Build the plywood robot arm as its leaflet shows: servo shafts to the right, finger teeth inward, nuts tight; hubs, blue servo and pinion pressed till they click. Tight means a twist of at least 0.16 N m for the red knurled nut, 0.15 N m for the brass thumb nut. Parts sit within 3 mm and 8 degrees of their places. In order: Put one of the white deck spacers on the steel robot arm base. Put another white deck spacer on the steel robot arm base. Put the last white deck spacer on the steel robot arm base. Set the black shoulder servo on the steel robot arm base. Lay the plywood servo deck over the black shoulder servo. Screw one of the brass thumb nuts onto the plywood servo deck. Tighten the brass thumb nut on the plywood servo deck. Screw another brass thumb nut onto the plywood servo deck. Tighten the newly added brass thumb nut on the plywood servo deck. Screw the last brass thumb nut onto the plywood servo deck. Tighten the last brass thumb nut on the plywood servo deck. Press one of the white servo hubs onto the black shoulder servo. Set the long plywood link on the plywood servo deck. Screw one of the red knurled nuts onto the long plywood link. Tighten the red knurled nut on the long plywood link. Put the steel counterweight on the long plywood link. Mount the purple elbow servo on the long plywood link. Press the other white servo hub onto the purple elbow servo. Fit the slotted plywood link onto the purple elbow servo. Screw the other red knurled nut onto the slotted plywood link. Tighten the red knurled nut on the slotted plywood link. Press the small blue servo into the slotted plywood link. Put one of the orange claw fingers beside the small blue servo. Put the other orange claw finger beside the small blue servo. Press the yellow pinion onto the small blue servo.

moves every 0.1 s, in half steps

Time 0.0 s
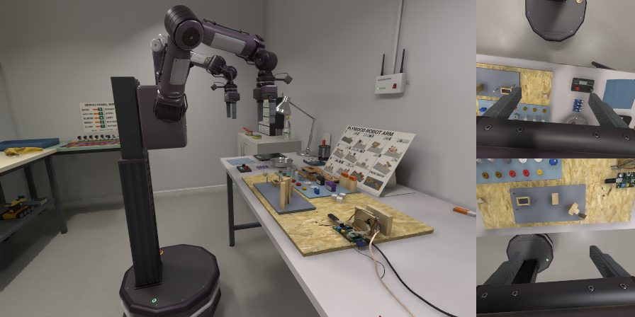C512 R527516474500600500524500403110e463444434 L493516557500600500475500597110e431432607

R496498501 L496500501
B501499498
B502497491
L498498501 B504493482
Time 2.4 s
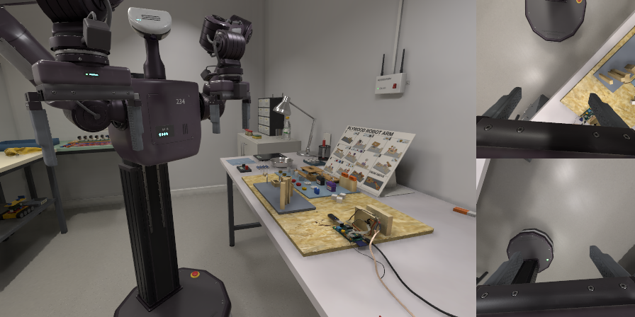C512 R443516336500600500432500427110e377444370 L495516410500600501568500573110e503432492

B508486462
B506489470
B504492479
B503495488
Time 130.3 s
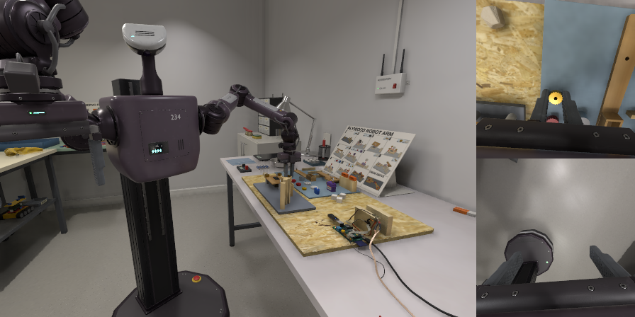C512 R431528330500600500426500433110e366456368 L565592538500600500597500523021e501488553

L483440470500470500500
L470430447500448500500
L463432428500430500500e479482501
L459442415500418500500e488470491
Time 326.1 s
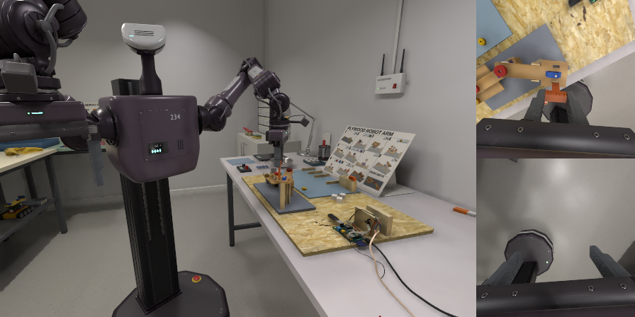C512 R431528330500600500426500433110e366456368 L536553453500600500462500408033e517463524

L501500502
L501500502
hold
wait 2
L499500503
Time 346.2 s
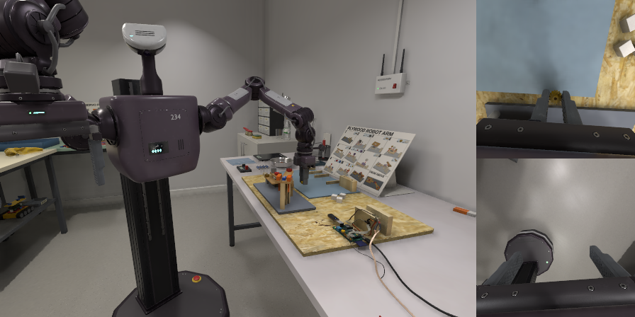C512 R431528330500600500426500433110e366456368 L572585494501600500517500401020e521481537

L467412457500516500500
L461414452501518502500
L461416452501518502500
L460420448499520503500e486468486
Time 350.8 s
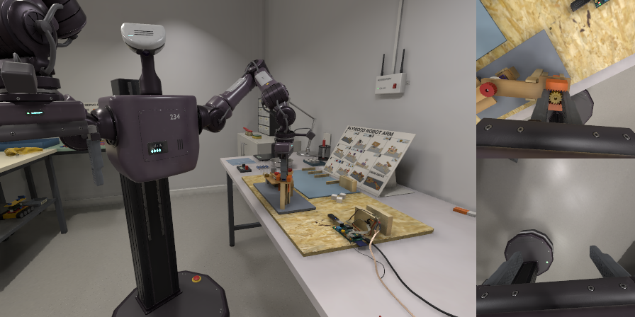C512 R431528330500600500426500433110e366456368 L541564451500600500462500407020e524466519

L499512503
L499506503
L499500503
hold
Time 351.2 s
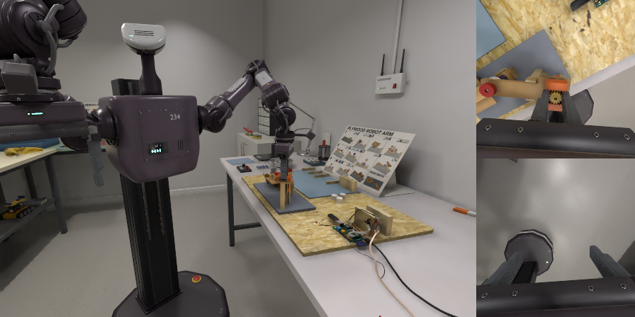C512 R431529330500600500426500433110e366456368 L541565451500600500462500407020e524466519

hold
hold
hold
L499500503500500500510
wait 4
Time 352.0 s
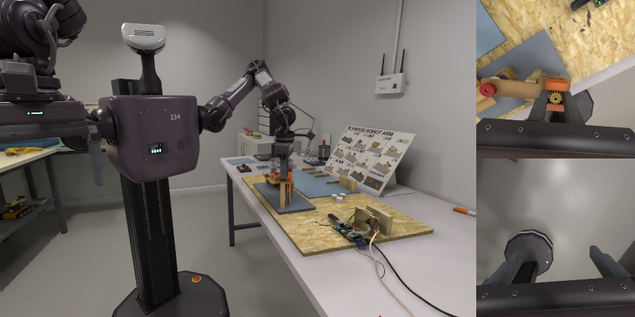C512 R431528330500600500426500433110e366456368 L541565451500600500462500407030e524466519

L498498501
L498494501
L498480501
L496460501500500500540
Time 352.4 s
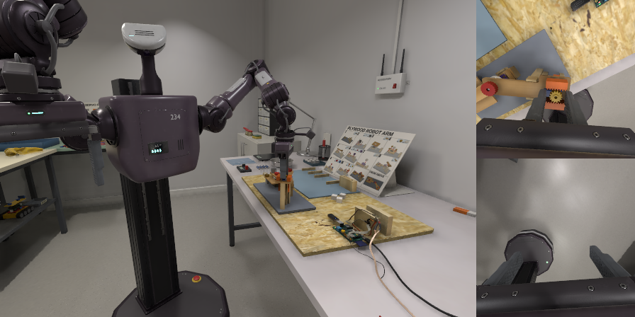C512 R431528330500600500426500433110e366456368 L541563451500600500462500407030e523466519

L482438504500500500540
L467424510500500500540
L457420511500500500540
L453424513500500500537
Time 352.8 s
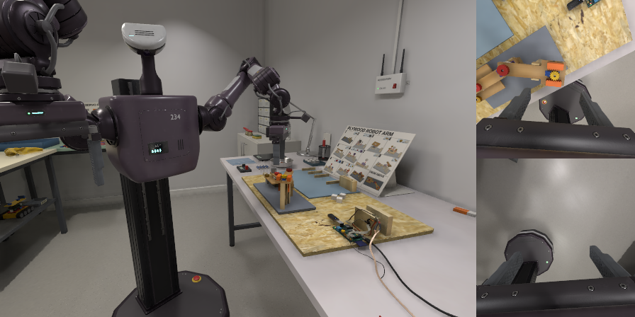C512 R431528330500600500426500433110e366456368 L535548452500600499462499407087e516462525

L461442510
L473460508
L487480505
L494494502
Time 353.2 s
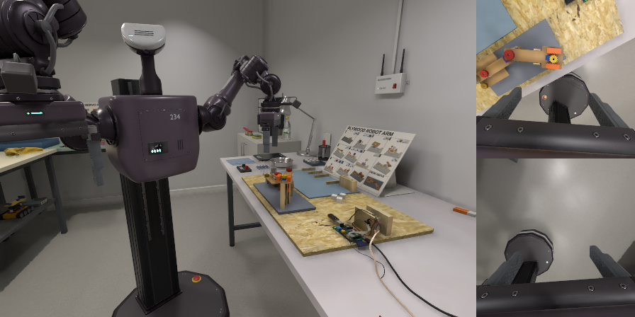C512 R431528330500600500426500433110e366456368 L529538454500600499462500407110e510460528

hold
hold
hold
hold
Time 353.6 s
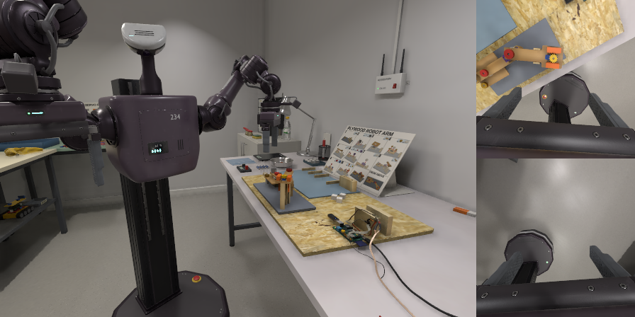C512 R431528330500600500426500433110e366456368 L529538454500600500462500407110e510460528

hold
hold
hold
hold
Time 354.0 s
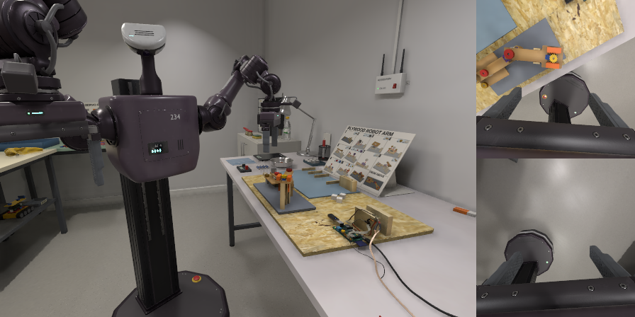C512 R431528330500600500426500433110e366456368 L529538454500600500462500407110e510460528

done
